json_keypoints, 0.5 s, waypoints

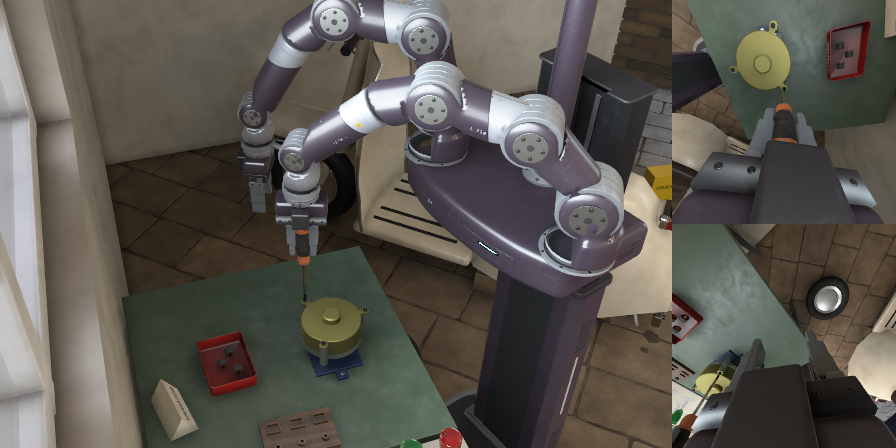R 340 -430 201, 0 0 -100, -66 -76 0, 60. L 383 -193 248, 0 0 -100, 81 -59 0, 30. Base. Camera 979 790 1246, -44 -64 -63, -83 56 0
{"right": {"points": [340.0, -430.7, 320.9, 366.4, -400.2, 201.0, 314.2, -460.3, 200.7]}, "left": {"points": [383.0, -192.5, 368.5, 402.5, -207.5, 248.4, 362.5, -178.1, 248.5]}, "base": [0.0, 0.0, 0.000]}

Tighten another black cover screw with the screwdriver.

{"right": {"points": [339.9, -430.8, 320.9, 366.2, -400.2, 201.1, 314.1, -460.3, 200.7]}, "left": {"points": [382.3, -193.1, 362.3, 390.9, -211.2, 242.3, 372.6, -175.2, 242.3]}, "base": [-0.2, 0.0, 0.000]}
